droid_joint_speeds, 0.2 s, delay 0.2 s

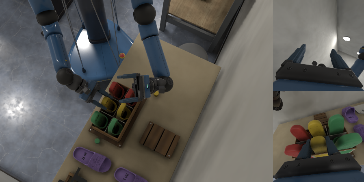R joints -8 14 83 -135 57 -52, 633 -3 149, 52 67 -53, 77 -64 -6, 48. L joints 5 37 40 120 -95 105, 655 78 352, 11 -86 51, -92 11 38, 84. Torso joints 745. Base. Camera 1005 60 1367, -31 7 -95, 21 98 0

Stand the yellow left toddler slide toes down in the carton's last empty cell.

[0.00, 0.00, -0.01, 0.01, -0.01, -0.01, 0.36, 0.00, 0.00, 0.00, 0.00, 0.00, 0.00, 0.10, 0.000, 0.000, 0.000, 0.00]
